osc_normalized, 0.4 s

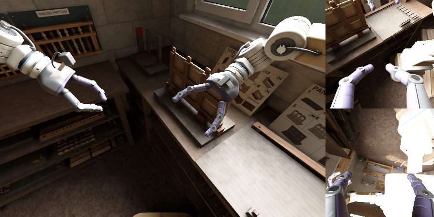R 363 -87 367, -41 72 -56, -78 -60 -20, 124, tips 0 -70 146, 0 70 147. L 395 189 383, 4 -64 -77, -100 0 -4, 26, tips 0 21 146, 0 -21 147. Base. Head 0 46. Camera 94 0 668, 70 0 -72, 0 -100 0

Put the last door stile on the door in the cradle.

[0.003, -0.009, -0.002, 0.000, 0.000, 0.000, -0.96, 0.000, 0.000, 0.000, 0.000, 0.000, 0.000, 0.003, -0.009, 0.000, 0.000, 0.000, 0.000, 0.59, 0.000, 0.000, 0.000, 0.000, 0.000, 0.000, -0.181, -0.209, 0.135, 0.000, 0.000]
